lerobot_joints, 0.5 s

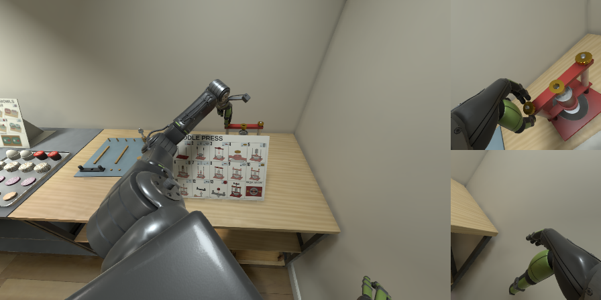R joints 26 47 -90 129 -47 -86 96, 367 -134 72, 58 0 -81, 81 -1 58, 96, tips 15 -12 123, 21 106 124, 4 106 125, -13 107 122, -28 104 102. L joints 30 61 -3 89 38 -88 36, 489 571 237, 0 0 -100, -75 -66 0, 33, tips 16 -23 124, 24 -70 125, 6 -70 126, -10 -41 63, -22 -40 58. Torso joints 452. Base. Head 51 43. Camera 73 67 647, 46 57 -68, 78 -63 0
{"right_j1.pos": 26.4, "right_j2.pos": 46.6, "right_j3.pos": -90.2, "right_j4.pos": 129.2, "right_j5.pos": -46.7, "right_j6.pos": -85.6, "right_j7.pos": 96.2, "right_grip.pos": 100, "right_thumb_x.pos": 14.9, "right_thumb_y.pos": -12.1, "right_thumb_z.pos": 123.0, "right_index_x.pos": 21.1, "right_index_y.pos": 105.7, "right_index_z.pos": 124.2, "right_middle_x.pos": 3.9, "right_middle_y.pos": 106.4, "right_middle_z.pos": 125.3, "right_ring_x.pos": -12.5, "right_ring_y.pos": 106.7, "right_ring_z.pos": 121.6, "right_little_x.pos": -28.1, "right_little_y.pos": 104.4, "right_little_z.pos": 102.2, "left_j1.pos": 30.4, "left_j2.pos": 61.0, "left_j3.pos": -2.8, "left_j4.pos": 89.0, "left_j5.pos": 37.6, "left_j6.pos": -88.4, "left_j7.pos": 36.4, "left_grip.pos": 34, "left_thumb_x.pos": 15.6, "left_thumb_y.pos": -22.7, "left_thumb_z.pos": 124.3, "left_index_x.pos": 24.0, "left_index_y.pos": -70.3, "left_index_z.pos": 125.4, "left_middle_x.pos": 6.2, "left_middle_y.pos": -70.4, "left_middle_z.pos": 125.5, "left_ring_x.pos": -9.7, "left_ring_y.pos": -40.9, "left_ring_z.pos": 63.5, "left_little_x.pos": -21.9, "left_little_y.pos": -39.7, "left_little_z.pos": 57.8, "t1.pos": 451.6, "forward.pos": 0.0, "left.pos": 0.0, "turn_left.pos": 0.0, "pan.pos": 51.3, "tilt.pos": 42.5}

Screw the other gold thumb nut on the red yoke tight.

{"right_j1.pos": 26.4, "right_j2.pos": 46.6, "right_j3.pos": -90.2, "right_j4.pos": 129.1, "right_j5.pos": -46.7, "right_j6.pos": -85.6, "right_j7.pos": 96.2, "right_grip.pos": 100, "right_thumb_x.pos": 14.9, "right_thumb_y.pos": -12.0, "right_thumb_z.pos": 123.1, "right_index_x.pos": 21.1, "right_index_y.pos": 105.6, "right_index_z.pos": 124.3, "right_middle_x.pos": 3.9, "right_middle_y.pos": 106.3, "right_middle_z.pos": 125.3, "right_ring_x.pos": -12.6, "right_ring_y.pos": 106.7, "right_ring_z.pos": 121.6, "right_little_x.pos": -28.2, "right_little_y.pos": 104.3, "right_little_z.pos": 102.2, "left_j1.pos": 30.3, "left_j2.pos": 61.0, "left_j3.pos": -2.8, "left_j4.pos": 89.2, "left_j5.pos": 37.5, "left_j6.pos": -88.4, "left_j7.pos": 36.5, "left_grip.pos": 22, "left_thumb_x.pos": 14.6, "left_thumb_y.pos": -27.7, "left_thumb_z.pos": 124.3, "left_index_x.pos": 24.0, "left_index_y.pos": -64.1, "left_index_z.pos": 125.5, "left_middle_x.pos": 6.2, "left_middle_y.pos": -63.2, "left_middle_z.pos": 125.6, "left_ring_x.pos": -9.7, "left_ring_y.pos": -39.9, "left_ring_z.pos": 65.9, "left_little_x.pos": -20.9, "left_little_y.pos": -38.7, "left_little_z.pos": 60.1, "t1.pos": 451.6, "forward.pos": 0.0, "left.pos": 0.0, "turn_left.pos": 0.0, "pan.pos": 51.1, "tilt.pos": 42.4}
